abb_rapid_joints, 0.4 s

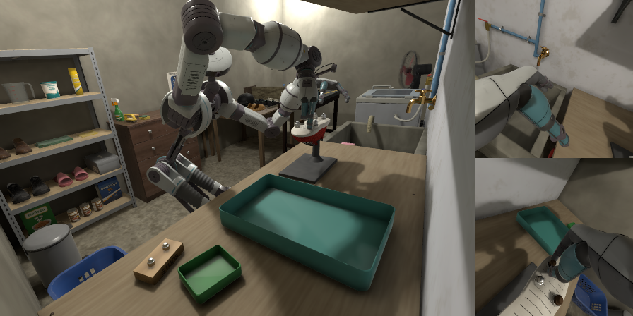R joints 1 143 42 110 106 -101 146, 663 -298 223, 1 0 -100, -10 -100 0, 4, tips 22 42 153, 23 78 155, 9 54 85. L joints 80 33 -6 113 55 -88 61, 797 209 221, 19 -71 -68, -97 -23 -3, 119, tips 21 13 152, 30 -130 154, 6 -130 154. Torso joints 289. Camera 648 -1241 467, -27 89 -37, 96 25 -8
T_ROB_R: MoveAbsJ [0.8,143.0,41.7,110.4,106.2,-101.4,145.6], vmax, fine, tool0;
T_ROB_R: g_MoveTo 3.7;
T_ROB_R: Set_thumb [21.6,42.1,152.8];
T_ROB_R: Set_index [23.4,78.0,154.5];
T_ROB_R: Set_middle [9.1,54.4,84.9];
T_ROB_L: MoveAbsJ [80.4,33.0,-6.5,113.1,55.0,-88.4,61.3], vmax, fine, tool0;
T_ROB_L: g_MoveTo 119.0;
T_ROB_L: Set_thumb [21.3,13.5,151.9];
T_ROB_L: Set_index [29.9,-129.6,153.6];
T_ROB_L: Set_middle [5.8,-130.1,154.5];
Set_torso [289.3];

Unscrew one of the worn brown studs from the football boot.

T_ROB_R: MoveAbsJ [5.1,130.5,43.8,122.1,85.8,-86.8,108.1], vmax, fine, tool0;
T_ROB_R: g_MoveTo 0.1;
T_ROB_R: Set_thumb [21.7,45.9,151.5];
T_ROB_R: Set_index [23.5,73.5,153.4];
T_ROB_R: Set_middle [9.1,54.9,83.2];
